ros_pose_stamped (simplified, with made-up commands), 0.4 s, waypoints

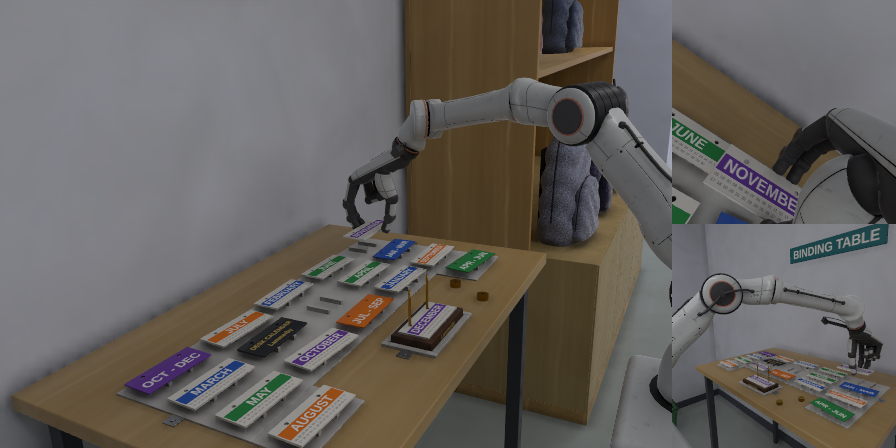R 789 -300 80, 1 1 -100, 100 -7 1, 54, tips 22 29 177, 33 104 178, 9 104 178, -14 58 83, -30 57 75. Base. Camera 137 1026 542, 47 -83 -30, -88 -48 -5
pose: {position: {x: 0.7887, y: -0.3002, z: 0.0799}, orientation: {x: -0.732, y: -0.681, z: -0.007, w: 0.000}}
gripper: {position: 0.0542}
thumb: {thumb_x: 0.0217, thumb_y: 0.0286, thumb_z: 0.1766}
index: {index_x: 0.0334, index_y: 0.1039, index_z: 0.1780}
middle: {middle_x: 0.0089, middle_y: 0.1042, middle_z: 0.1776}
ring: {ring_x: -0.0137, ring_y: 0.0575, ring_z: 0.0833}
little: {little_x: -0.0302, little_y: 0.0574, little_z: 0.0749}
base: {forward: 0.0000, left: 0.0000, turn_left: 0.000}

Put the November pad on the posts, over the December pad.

pose: {position: {x: 0.7258, y: -0.2262, z: 0.0984}, orientation: {x: -0.734, y: -0.679, z: -0.005, w: 0.003}}
gripper: {position: 0.0403}
thumb: {thumb_x: 0.0217, thumb_y: 0.0356, thumb_z: 0.1753}
index: {index_x: 0.0337, index_y: 0.1008, index_z: 0.1769}
middle: {middle_x: 0.0088, middle_y: 0.1015, middle_z: 0.1769}
ring: {ring_x: -0.0146, ring_y: 0.0600, ring_z: 0.0794}
little: {little_x: -0.0305, little_y: 0.0586, little_z: 0.0727}
base: {forward: 0.0002, left: 0.0005, turn_left: 0.000}
